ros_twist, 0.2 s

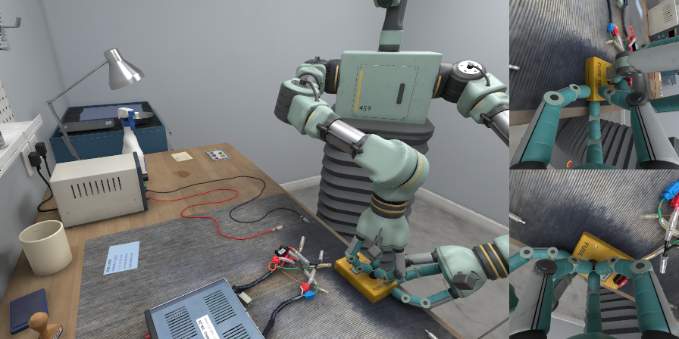R 580 10 38, 0 0 -100, -67 -75 0, 5, tips 0 -11 133, 9 5 132, -9 5 133. L 579 57 20, 3 -82 -57, 3 -57 82, 15, tips 0 16 147, 14 -7 146, -14 -7 147. Camera 1082 -72 469, -86 -30 -41, -33 94 0

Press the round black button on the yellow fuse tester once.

right_twist: {linear: {x: 0.000, y: -0.002, z: 0.012}, angular: {x: 0.00, y: 0.00, z: 0.00}}
right_gripper: {position: 0.005}
right_thumb: {thumb_x: 0.000, thumb_y: 0.009, thumb_z: -0.002}
right_index: {index_x: 0.000, index_y: 0.000, index_z: 0.000}
right_middle: {middle_x: 0.000, middle_y: 0.000, middle_z: 0.000}
left_twist: {linear: {x: 0.000, y: 0.000, z: 0.000}, angular: {x: 0.00, y: 0.00, z: 0.00}}
left_gripper: {position: 0.000}
left_thumb: {thumb_x: 0.000, thumb_y: 0.000, thumb_z: 0.000}
left_index: {index_x: 0.000, index_y: 0.000, index_z: 0.000}
left_middle: {middle_x: 0.000, middle_y: 0.000, middle_z: 0.000}
